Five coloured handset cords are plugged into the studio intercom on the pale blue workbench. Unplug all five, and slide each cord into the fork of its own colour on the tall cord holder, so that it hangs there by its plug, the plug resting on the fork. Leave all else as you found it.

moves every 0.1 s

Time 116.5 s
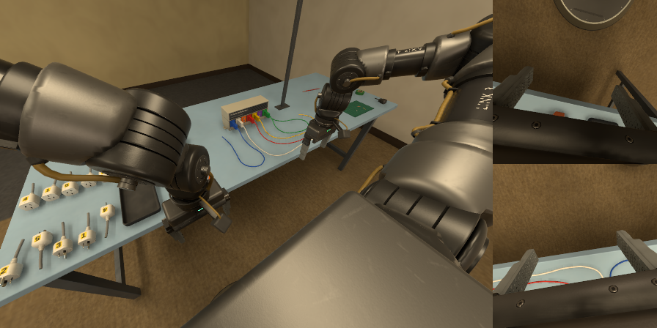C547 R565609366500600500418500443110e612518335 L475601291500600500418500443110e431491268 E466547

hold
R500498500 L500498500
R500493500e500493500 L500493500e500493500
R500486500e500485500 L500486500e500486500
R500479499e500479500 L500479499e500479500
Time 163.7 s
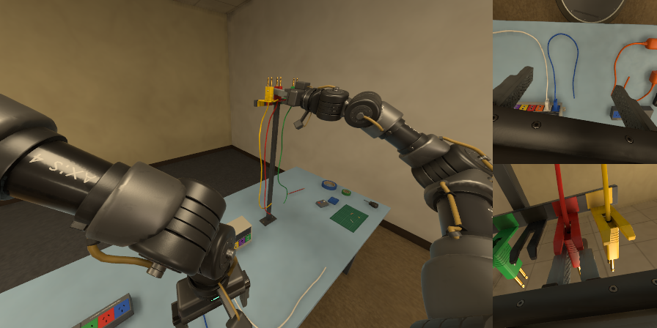C526 R528506417440486579420500439013e617545331 L485609291500600500410500457110e438499275 E475526

hold
hold
R499500500
hold
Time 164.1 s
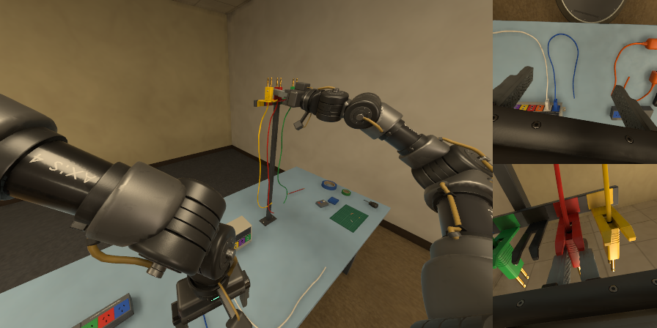C526 R529506417440486579420500439013e617545331 L485609291500600500410500457110e438499275 E475526

hold
hold
hold
R500500500500500500514
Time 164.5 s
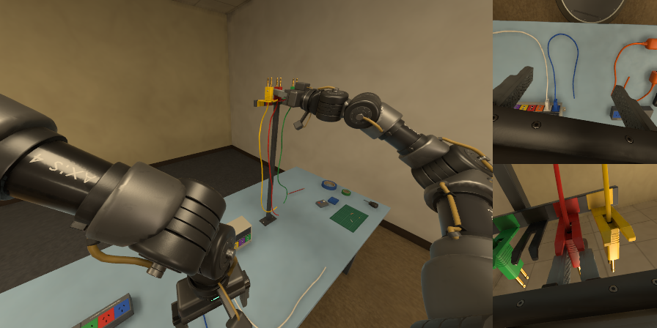C526 R528506417440486579420500439013e617545331 L485609291500600500410500457110e438499275 E475526

hold
hold
hold
hold
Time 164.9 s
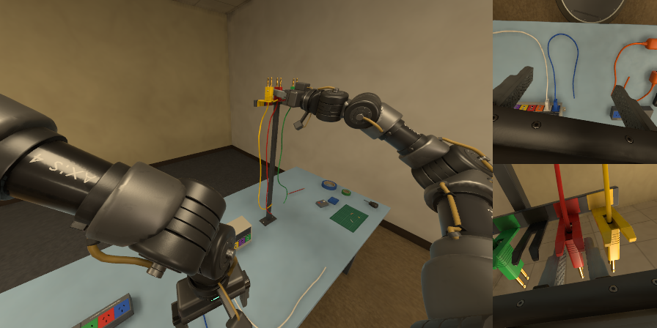C526 R528506417440486579420500439027e617545331 L485609291500600500410500457110e438499275 E475526

hold
R500500498
R504500493
R510499486
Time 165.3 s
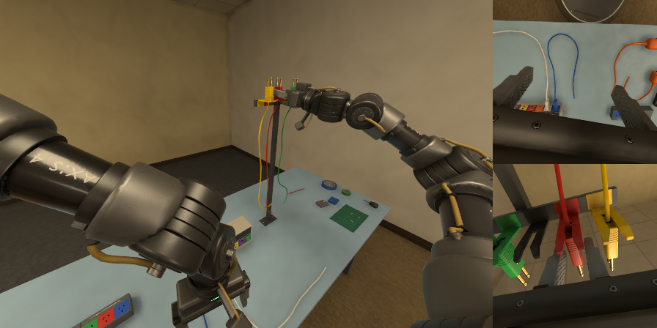C526 R530506415440486579420500439027e618545330 L485609291500600500410500457110e438499275 E475526

R518498475
R521502468499500499500
R511519467495500495500
R495537472491499492500
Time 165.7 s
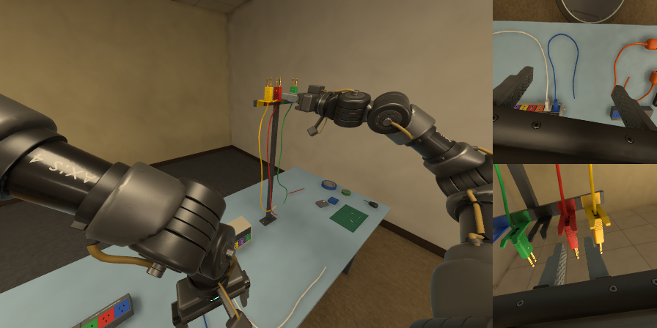C526 R535511403440492579420500440027e625547323 L485609291500600500410500457110e437499275 E475526

R482550478488499489500
R475555483487499488500
R473556484486499488500e490492509
R474557483486499488500e486490512
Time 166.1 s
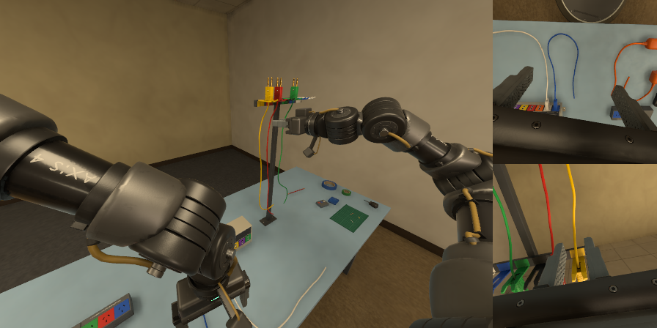C526 R526534395439516578421502438027e624547324 L485609291500600500410500457110e438499275 E475526

R476555482487499488500e483490514
R476556482487499488500
R476556482486499488500
R476556483486500487500
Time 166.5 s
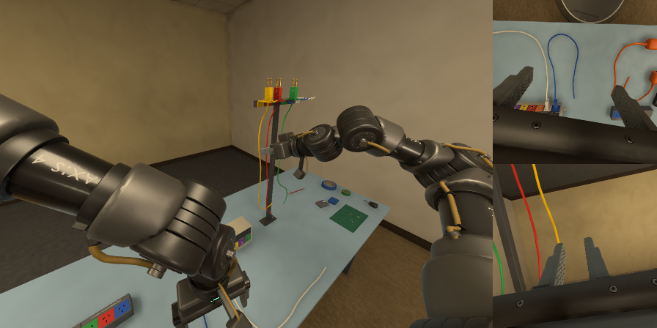C526 R516557388443540572422503437027e616544331 L485609291500600500410500457110e438499275 E475526

R476554483487500487500
R476555481487499488500e465492521
R477554481486499488500e464493520
R477555481486499488500e459496521
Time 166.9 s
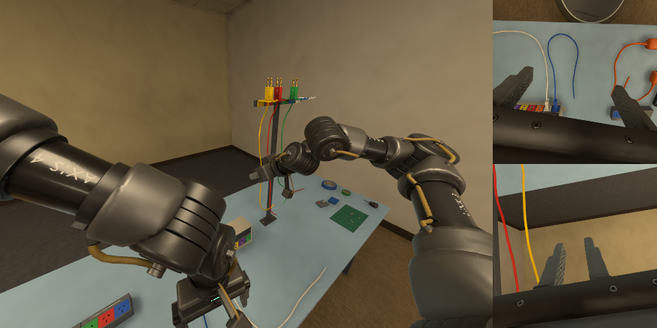C526 R508576382450559564423505436027e603541339 L485609291500600500410500457110e438499275 E475526

R477554481487500489500e458497520
R476554481487500489500e458493517
R477554482487500489500e455498516
R477552482487500489500e454504515
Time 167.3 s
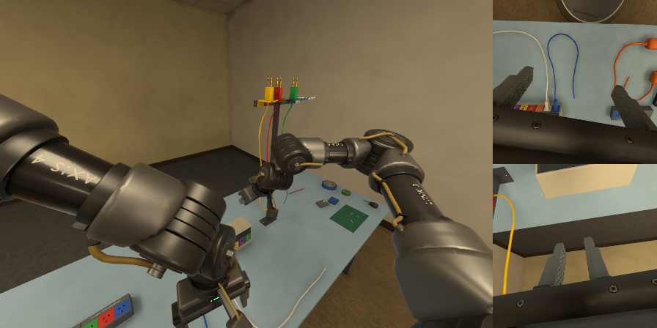C526 R498601373462578549424505435027e585540347 L485609291500600500410500457110e438499275 E475526

R477553482487500490500
R476552483488501491500
R476553484489502492500
R475553484489502493500
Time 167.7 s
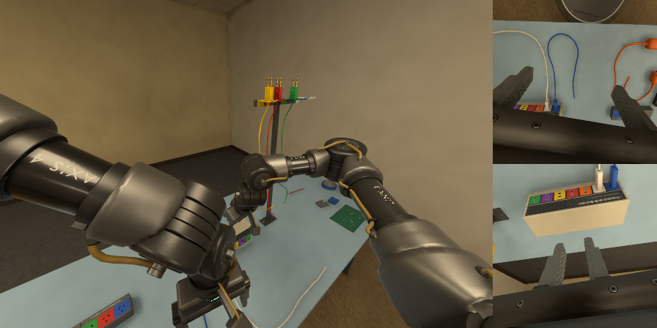C526 R488623367474590536424503436027e566547352 L485609291500600500410500457110e438499275 E475526

R475552484489502493500e455524504
R475551484490502493500
R475551485490503494500
R475550488490503495500
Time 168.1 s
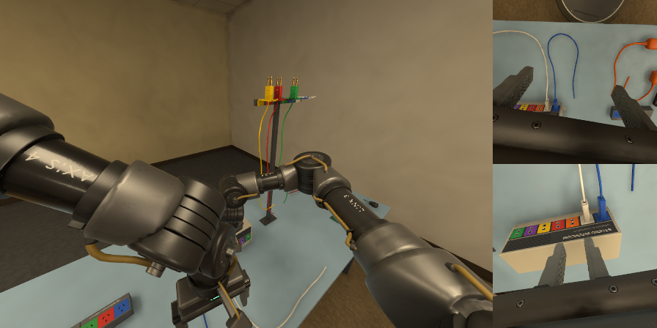C526 R478644361484596522421501438027e548557353 L485608291500600500410500457110e438498275 E475526

R477551494491502495500
R479550501493502495500
R483547508494501496500
R486543512496500497500
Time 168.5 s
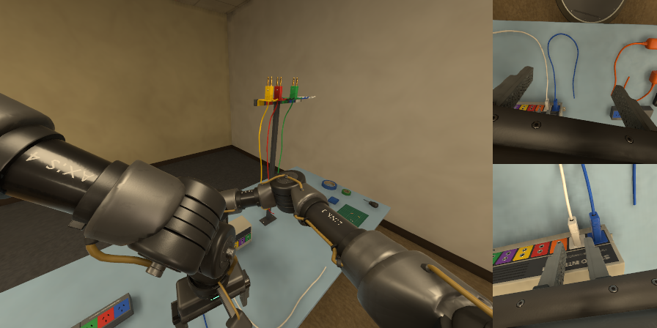C526 R469664362491599512420500440027e533571350 L485608291500600500410500457110e438498275 E475526

R492538510498500498500
R495534507
R498527505
R499519503
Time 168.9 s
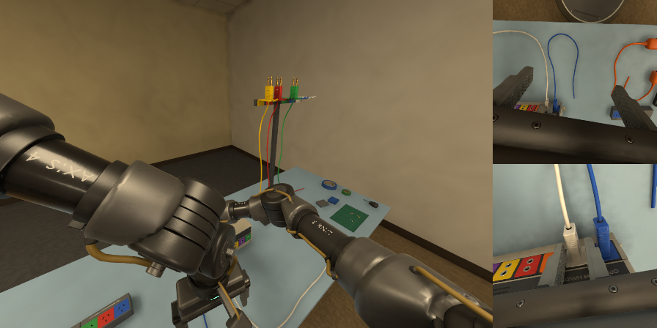C526 R467677364492599511420500440027e526580346 L485608291500600500410500457110e438499275 E475526

R499510501
hold
hold
hold
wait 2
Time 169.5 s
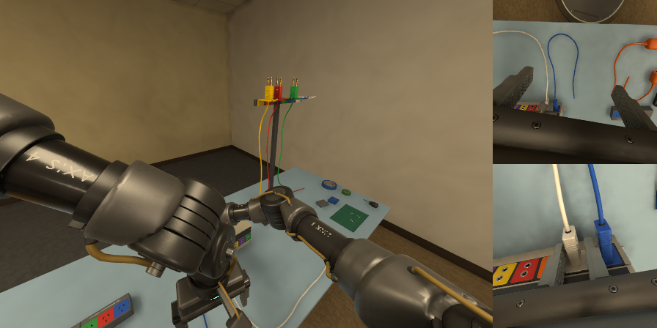C526 R467679364492599511420500440027e526582345 L485608291500600500410500457110e438499275 E475526

R501500501
hold
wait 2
R500499500500500500473
hold
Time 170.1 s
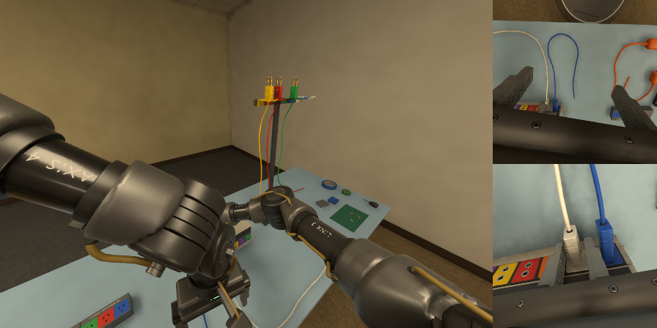C526 R467679365492599511420500440027e526582345 L485608291500600500410500457110e438499275 E475526

hold
hold
hold
hold
R501500499
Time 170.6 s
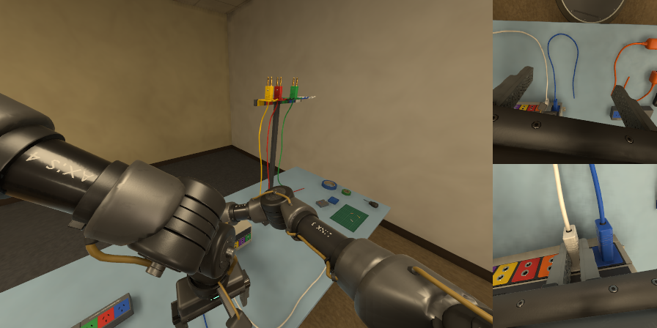C526 R467679365492599511420500440013e526582345 L485608291500600500410500457110e438499275 E475526

R505500493
R510500487
R516500478
R522498473e520499505
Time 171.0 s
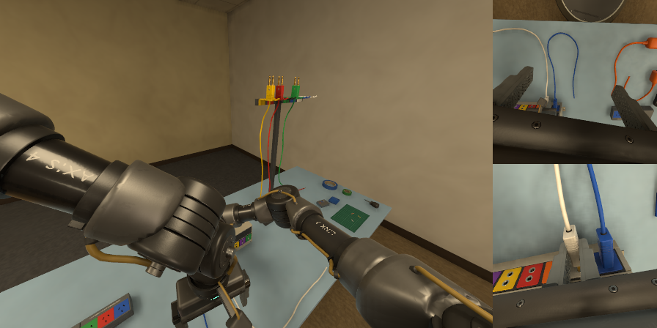C526 R470679361491599513420500440013e531582346 L485608291500600500410500457110e439498274 E475526

R527491474500499500500e526493508
R527481487502499502500
R527470503503499503500
R526459517505498503500
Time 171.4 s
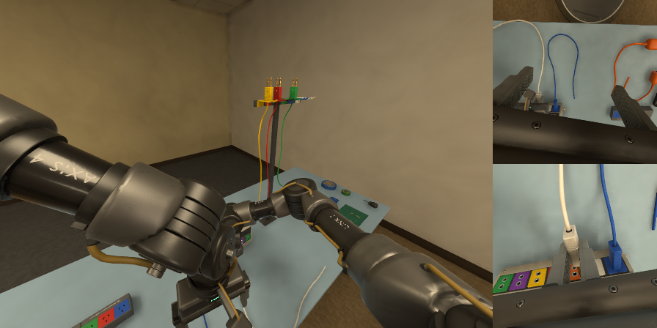C526 R482670357488598516421500439013e543578351 L485609291500600500410500457110e438499275 E475526

R527454522506498503500
R527452522507498504500
R527451522507498504500e542469503
R527452522506498504500e542468501
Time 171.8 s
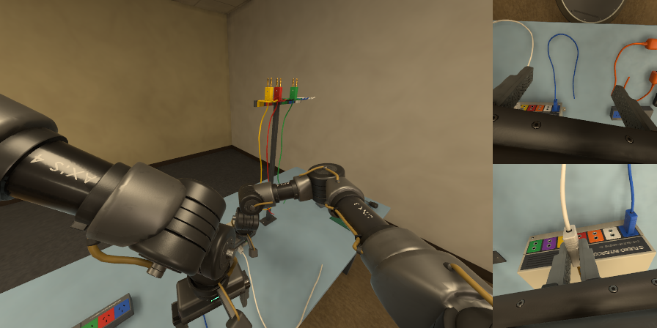C526 R491653365483596524423502437013e560567353 L485609291500600500410500457110e438499275 E475526

R526452523506498504500e541469497
R527453523506499504500e542473494
R526453522507499505500e541477492
R527453522507499505500e542479489
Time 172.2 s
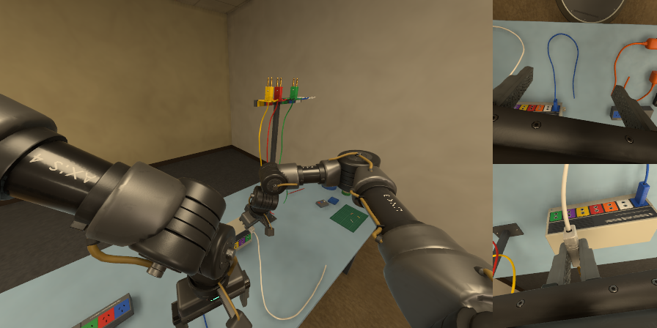C526 R504632375475591533424503435013e578556351 L485609291500600500410500457110e438499275 E475526

R527452523508499505500
R527453522508499506500
R526452523509499507500
R527451523509499507500
